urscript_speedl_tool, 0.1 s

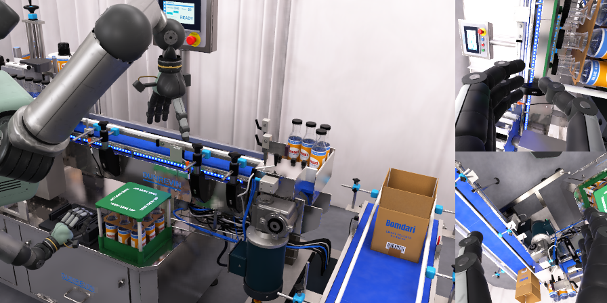R -134 417 1099, 0 100 1, -59 -1 81, 126, tips 0 -75 145, 23 74 147, 0 74 147, -23 74 147. L -494 926 1436, 58 -25 78, 14 97 20, 17, tips 0 19 145, 23 -17 146, 0 -17 146, -23 -17 147. Base. Camera 1146, 2 40 91, 100 -4 0

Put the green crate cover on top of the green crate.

speedl(in_tool([0.000, 0.000, 0.000, 0.00, 0.00, 0.00]), a=5) # right
rq_move(0) # right
set_thumb([0.000, 0.000, 0.000]) # right
set_index([0.000, 0.000, 0.000]) # right
set_middle([0.000, 0.000, 0.000]) # right
set_ring([0.000, 0.000, 0.000]) # right
speedl(in_tool([-0.013, 0.003, -0.002, 0.00, 0.00, 0.00]), a=5) # left
rq_move(219) # left
set_thumb([0.000, 0.000, 0.000]) # left
set_index([0.000, 0.000, 0.000]) # left
set_middle([0.000, 0.000, 0.000]) # left
set_ring([0.000, 0.000, 0.000]) # left
set_base([0.000, 0.000, 0.00])
